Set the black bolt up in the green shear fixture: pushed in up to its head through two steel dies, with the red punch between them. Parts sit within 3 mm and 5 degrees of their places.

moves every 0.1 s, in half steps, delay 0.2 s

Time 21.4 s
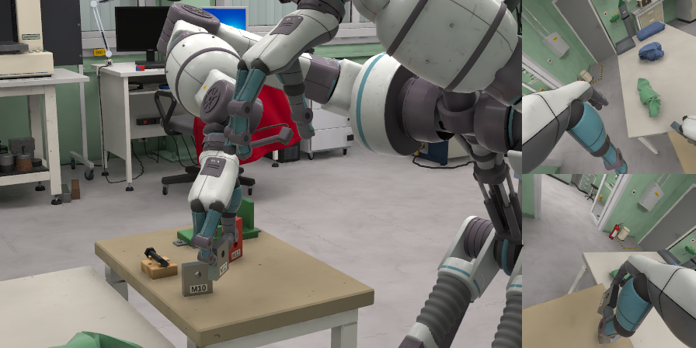C514 R479605562499600500471499404025t524527634i524591638m508555582e458528697 L501550518500600500567500574119t522514652i530370654m506370654e620551527

R496468595501470498500
R496486605501472498500m500501499
R497494608501474498500e492544611
R498498609501474498500
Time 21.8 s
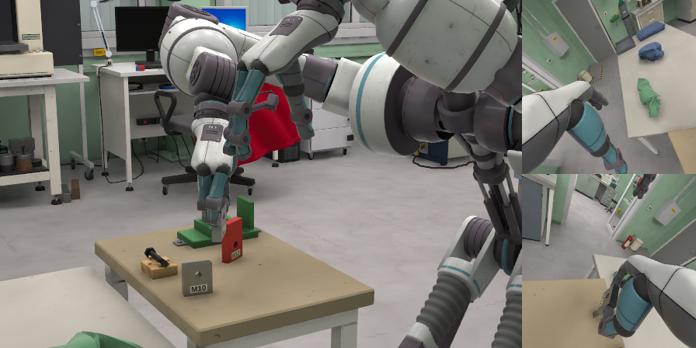C514 R479597581499600500491500400026t524527634i524591638m508555579e456530719 L501550518500600500567500574119t522514652i530370654m506370654e619551527

R498500609502474497500
R498500609502474497500
R497500610503474500500
R497498610503476500500
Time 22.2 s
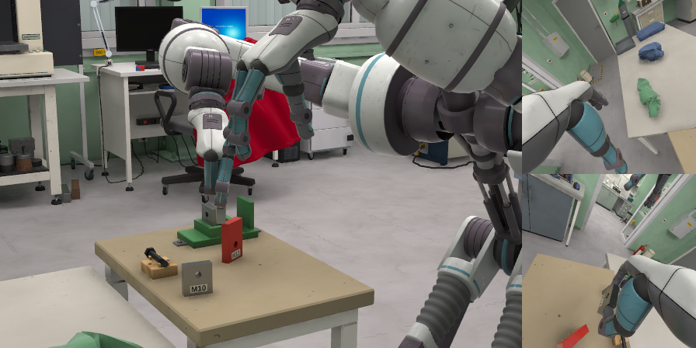C514 R478597604500600499510499401026t524527634i524591638m508556579e457540742 L501550518500600500567500574119t522514652i530370654m506370654e619551527

R498498609502476497500
R498502609502474497500
R497504608504474498500
R497512600503474500500
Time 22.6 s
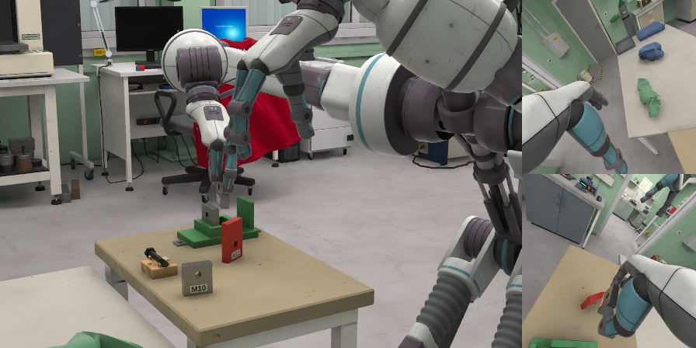C514 R478597630500600499531499405026t524527634i524591638m508556579e463551764 L501550518500600500567500574119t522514652i530370654m506370654e619551527

R497522590503474500500
R499536572504478498500
R499544552504482498500
R500546530504488498500t502520494i503480492
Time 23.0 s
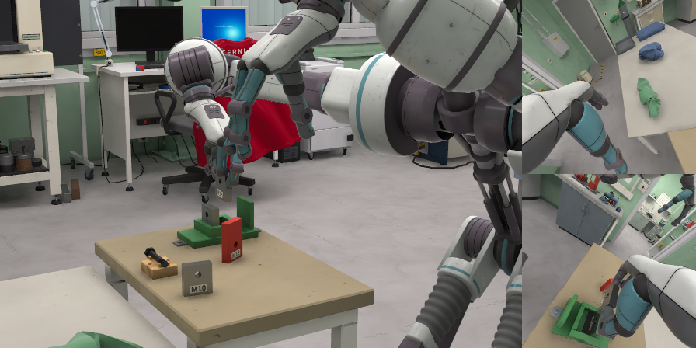C514 R478603647500600499546499411026t524527634i524591638m508556579e470561779 L501550518500600500567500574119t522514652i530370654m506370654e619551527

R501540516
R501524506
R500512503
R500504500
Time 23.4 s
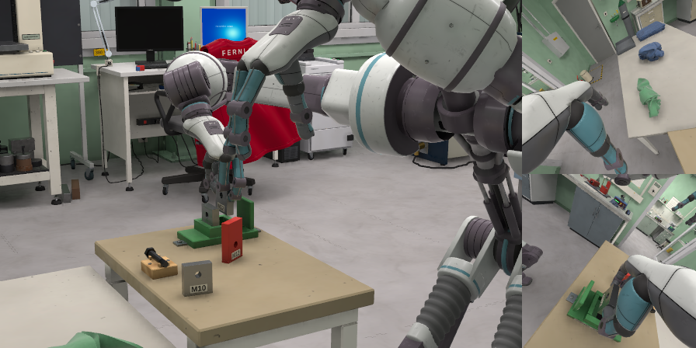C514 R478610650501600500550500413026t524527634i524591638m508556579e472565782 L501550518500600500567500574119t522514652i530370654m506370654e619551527

hold
hold
hold
hold
hold
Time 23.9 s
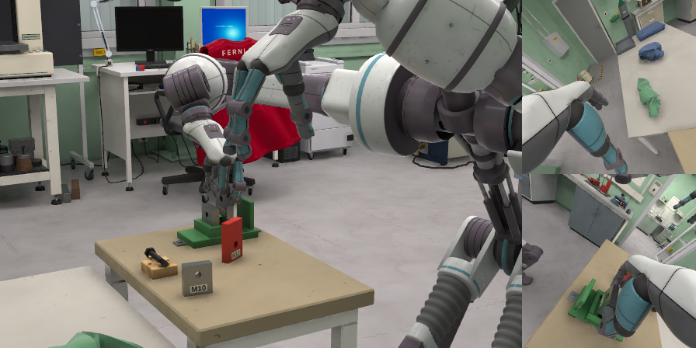C514 R478611650501600501549500413026t524527634i524591638m508556579e471564782 L501550518500600500567500574119t522514652i530370654m506370654e619551527

hold
R500500503
R500502503498500499500
R500504503497500498500
R499504502
R499504502500502497500
R500506503500502497500
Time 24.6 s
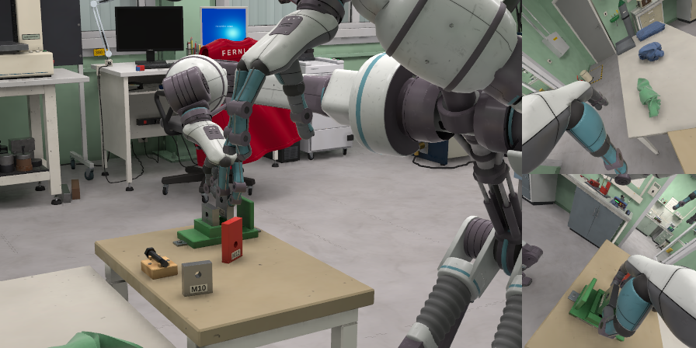C514 R478612651502600499550499413026t524527634i524591638m508556579e472566783 L501550518500600500567500574119t522514652i530370654m506370654e619551527

R500508503
R502508501498500499500
R500510500
R500514500
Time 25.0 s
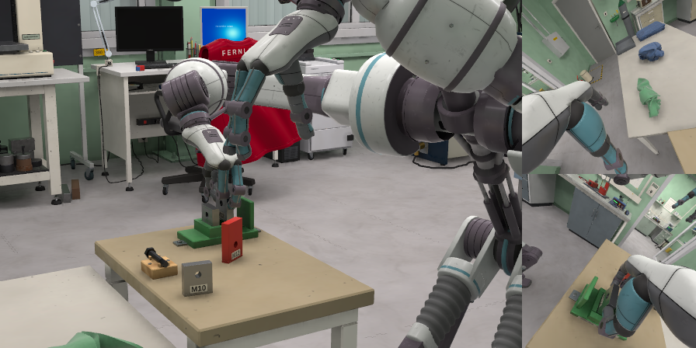C514 R478614651503600499549497413026t524527634i524591638m508556579e473566784 L501550518500600500567500574119t522514652i530370654m506370654e619551527

R500518500
R500516500
R500512500
R500506500
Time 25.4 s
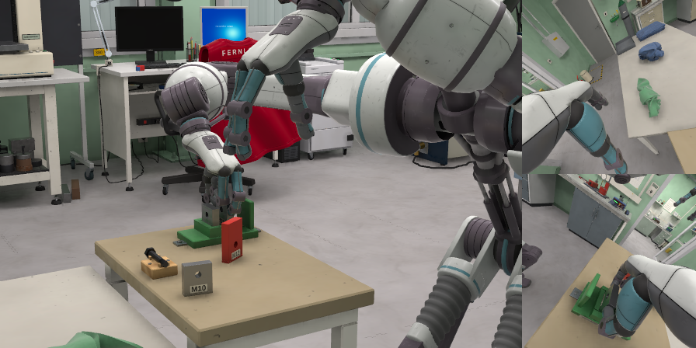C514 R478618651503600499549497413026t524527634i524591638m508556579e473567784 L501550518500600500567500574119t522514652i530370654m506370654e619551527

hold
hold
R500500500t502515496i502484494
Rt501505499i501494499
R502498501t500499500i500500501
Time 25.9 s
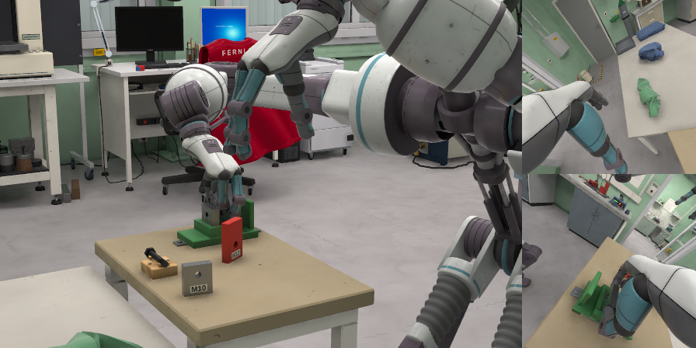C514 R478619651503600499549497413026t524527634i524591638m508556579e473567784 L501550518500600500567500574119t522514652i530370654m506370654e619551527

Ri500500502
Ri500500503
R500498500t500499500i499500503
R500480500500502500500t499497502i499502506
R500462497500504500500t498492510i498503510m500499504
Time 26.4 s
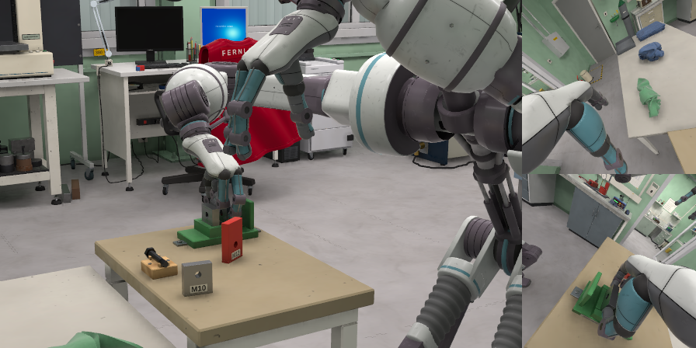C514 R478618651503600499549497413029t524525635i524593641m508556579e473567784 L501550518500600500567500574119t522514652i530370654m506370654e619551527

R502452491500510500500t498489515i498511512m500499508
R504452485500518500500t498490514i499510507m500498509
R505460476502526501500t500492509i500511503m500500508
R506470469502532501500t501495504i500505500m500500506
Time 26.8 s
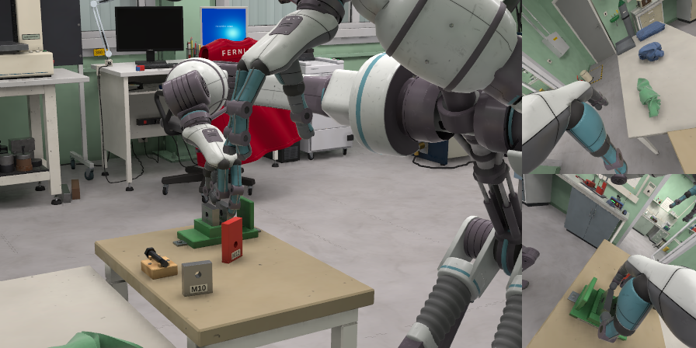C514 R478610650503600498544497410043t522515647i521602654m508554585e473566784 L501550518500600500567500574119t522514652i530370654m506370654e619551527

R507480460499536502500i500502500
R508486456499536502500
R508490453500536503500t499499500e478482469
R506490452500536503500
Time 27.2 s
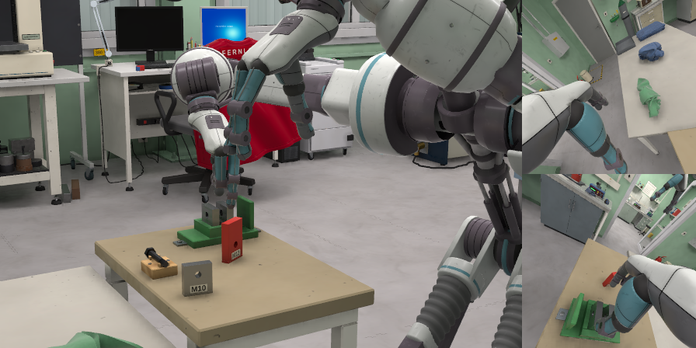C514 R479605643502600499521498402052t522509654i521609655m508554592e470562780 L501550518500600500567500574119t522514652i530370654m506370654e619551527

R509492452500538500500
R509490452499538502500
R509492452499536502500
R509492452499536502500
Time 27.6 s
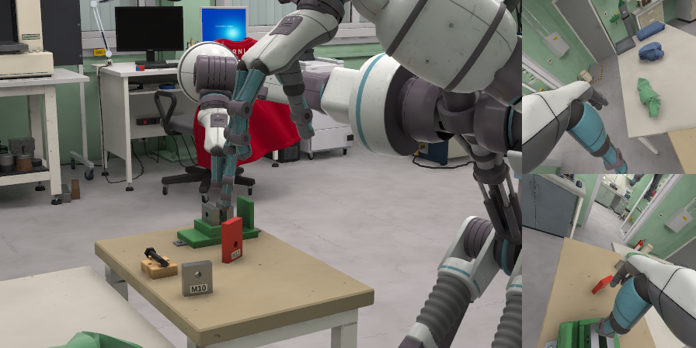C514 R480602633502600499494500400053t521508654i521609655m508554592e465556771 L501550518500600500567500574119t522514652i530370654m506370654e619551527

R509492452499536502500
R508494456500536503500
R508502463500534503500e482468437
R506510469502530501500e482480447
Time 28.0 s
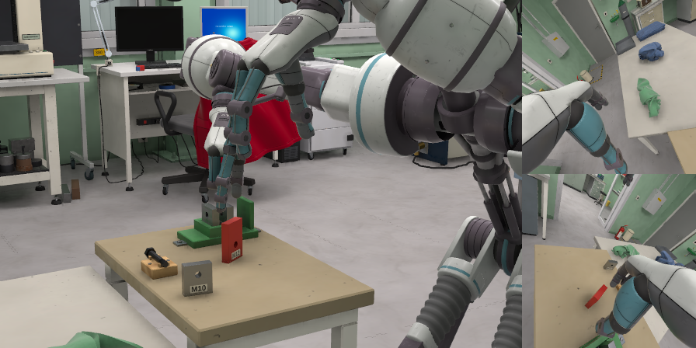C514 R482601622501600499468499405053t521508654i521609655m508554592e461547758 L501550518500600500567500574119t522514652i530370654m506370654e619551527

R503516480500520500500e489490462
R502520491499512502500
R501516498
R501510498502502501500
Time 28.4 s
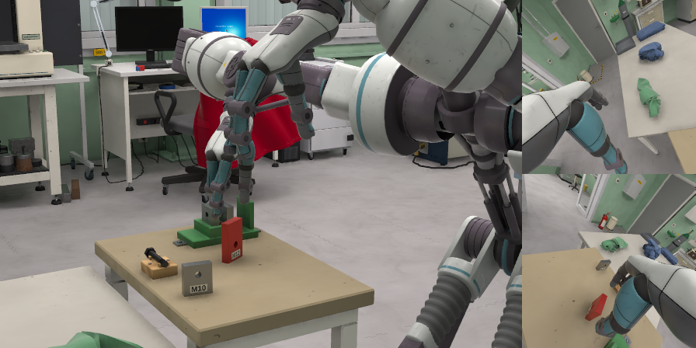C514 R483603617501600500450500413053t521508654i521609655m508554592e458544750 L501550518500600500567500574119t522514652i530370654m506370654e619551527

hold
R500502500500500500500
hold
hold
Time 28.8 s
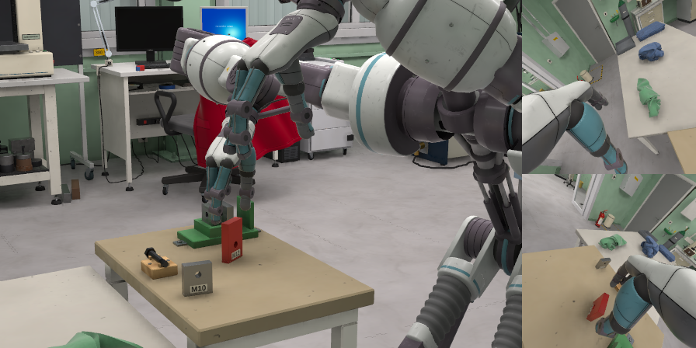C514 R483605617500600500449500414053t521508654i521609655m508554592e458544749 L501550518500600500567500574119t522514652i530370654m506370654e619551527

R500508500i500499500
R500520497500498500500t500504500i500495500
R500534497t500506497i500492494
R498544499t501509490
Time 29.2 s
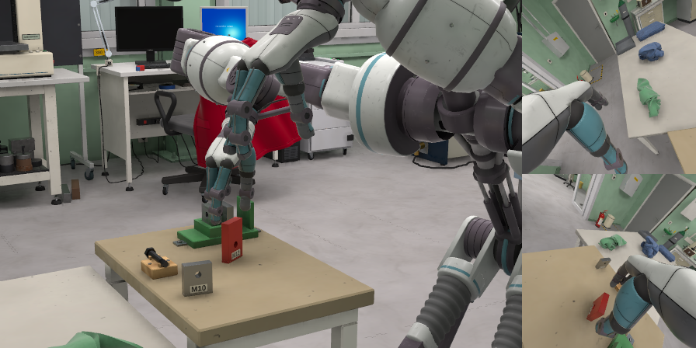C514 R483607617500600500449500414052t521508654i521607655m508554592e458544749 L501550518500600500567500574119t522514652i530370654m506370654e619551527

R500542500t501505494i501496493
R500534500t501502495i501498495
R500520500t500501498i500500499
R500510500t498501497i500500498
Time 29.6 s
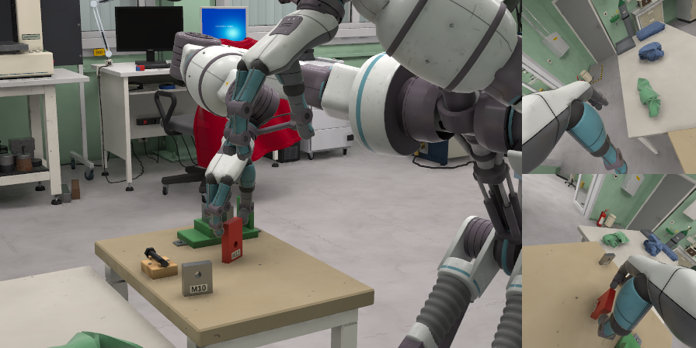C514 R483615616500600500450500414039t522517646i522598646m508554592e457547748 L501550518500600500567500574119t522514652i530370654m506370654e619551527

hold
Rt500500499
hold
hold
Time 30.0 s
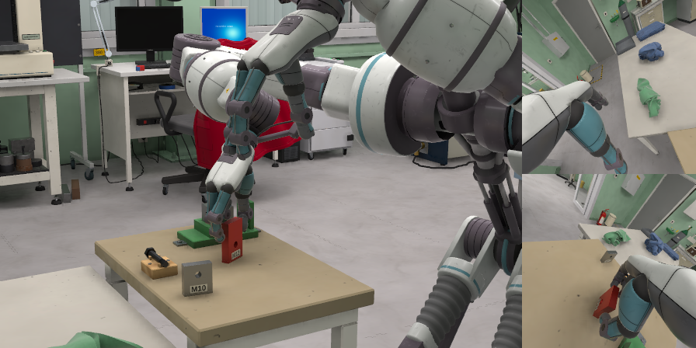C514 R483616616500600500450500414038t522518643i522598645m508554592e457547748 L501550518500600500567500574119t522514652i530370654m506370654e619551527

Rt502503494i501497494
Rt502507490i502493491
Rt502509491i502491492
Rt501509495
Rt500503503i500497501m500500499
Rt500510502i501489499m500500497
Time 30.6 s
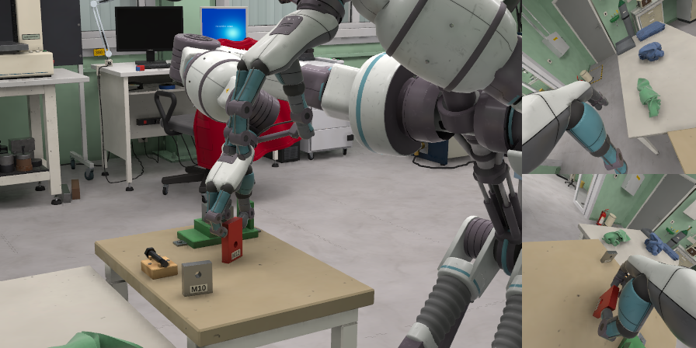C514 R483616616500600500450500414027t524525634i524591636m508554592e457547748 L501550518500600500567500574119t522514652i530370654m506370654e619551527

Rt501518498i503482495m500500496
Rt502520495i503481494m500500496
R497492500500496500500t502519493i503482492m500500496
R499474502500490500500m500500496
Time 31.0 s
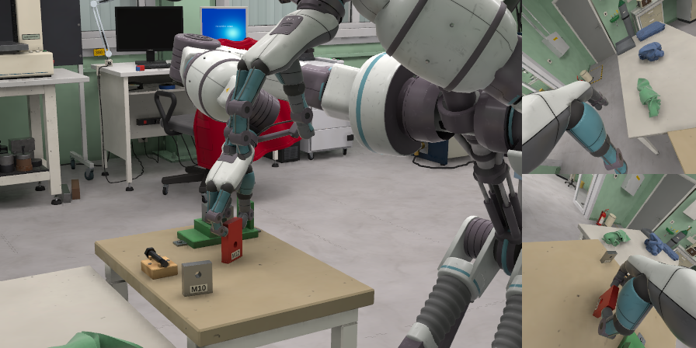C514 R483616616500600500450500414026t523526637i524590637m508554588e457547748 L501550518500600500567500574119t522514652i530370654m506370654e619551527

R499456504500482500500m500500496
R500446507500474500500m500500496e509502532
R498444513500468500500
R494448521500464500500m500500497
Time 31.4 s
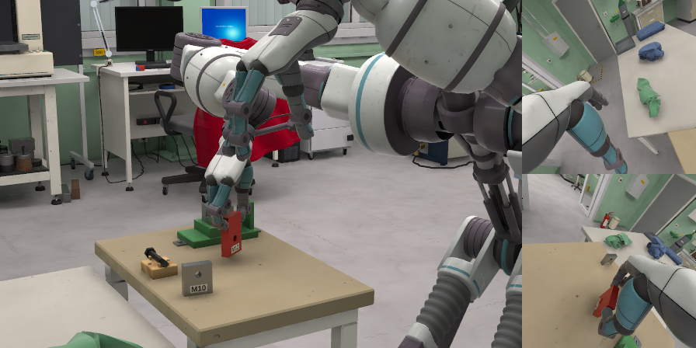C514 R483609617500600500461500408026t524526637i525590636m508554583e458547752 L501550518500600500567500574119t522514652i530370654m506370654e619551527

R492454527500462497500
R490460533500462497500m500501498
R488466539501462498500
R488470546500462500500
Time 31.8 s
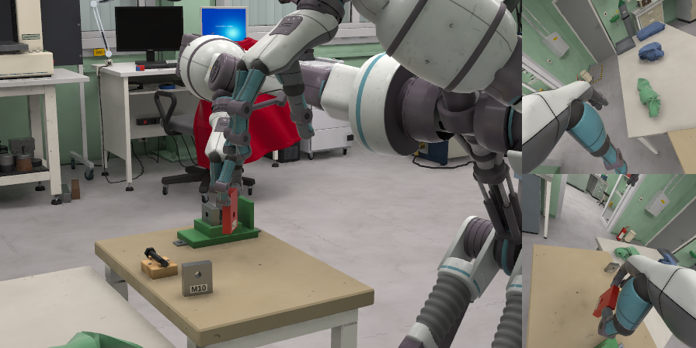C514 R481601622500600500484500401026t524526637i525590636m508554580e461549761 L501550518500600500567500574119t522514652i530370654m506370654e619551527

R486476552501462498500
R484480558501462498500
R483484560501460498500
R483486560501460498500
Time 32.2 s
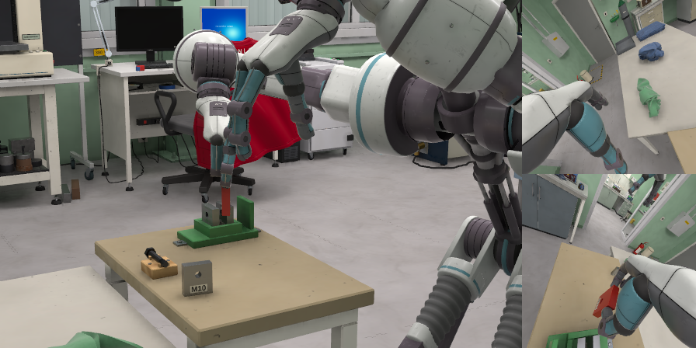C514 R478595633500600500515500401026t524526637i525590636m508555580e465554771 L501550518500600500567500574119t522514652i530370654m506370654e619551527

R484490555501464498500
R487496548503466500500
R491506536504472498500
R493514522504482498500
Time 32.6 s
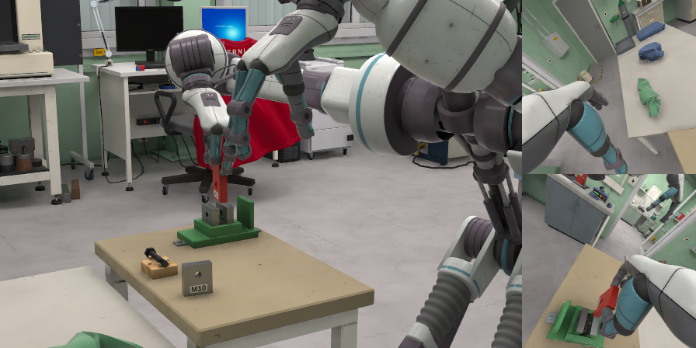C514 R475593644500600499538499408026t524526637i525590636m508555580e469559777 L501550518500600500567500574119t522514652i530370654m506370654e619551527

R496516512503490500500
R499510504
hold
R502498501
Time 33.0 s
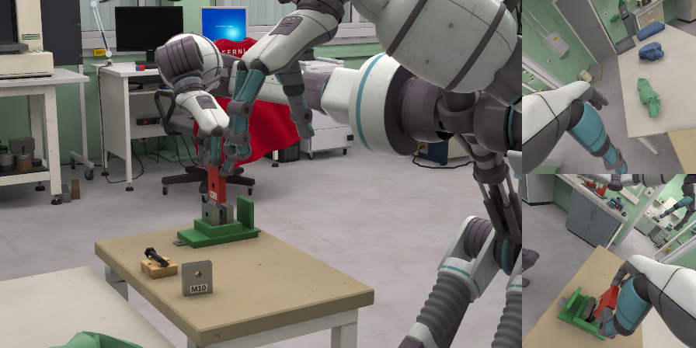C514 R474596648500600500549500413026t524526637i525590636m508555580e469560778 L501550518500600500567500574119t522514652i530370654m506370654e619551527

hold
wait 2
R500498500500498500500
hold
hold
